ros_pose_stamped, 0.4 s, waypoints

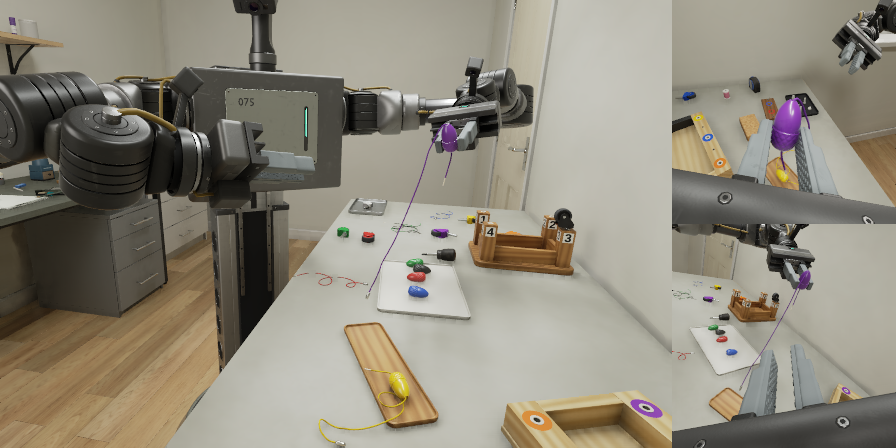R 587 -114 330, -20 97 -12, 82 23 52, 15. L 555 151 357, 57 -76 -31, -82 -54 -17, 23. Base. Camera 1057 -294 406, -86 43 -28, 44 90 3
right_pose: {position: {x: 0.5866, y: -0.1140, z: 0.3303}, orientation: {x: -0.296, y: -0.688, z: -0.543, w: 0.379}}
right_gripper: {position: 0.0150}
left_pose: {position: {x: 0.5551, y: 0.1505, z: 0.3566}, orientation: {x: 0.688, y: -0.427, z: 0.547, w: 0.213}}
left_gripper: {position: 0.0233}
base: {forward: 0.0000, left: 0.0000, turn_left: 0.000}

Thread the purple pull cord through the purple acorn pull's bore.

right_pose: {position: {x: 0.5866, y: -0.1143, z: 0.3304}, orientation: {x: -0.296, y: -0.688, z: -0.543, w: 0.379}}
left_pose: {position: {x: 0.5597, y: 0.1882, z: 0.3203}, orientation: {x: 0.802, y: -0.292, z: 0.500, w: 0.149}}
left_gripper: {position: 0.0004}
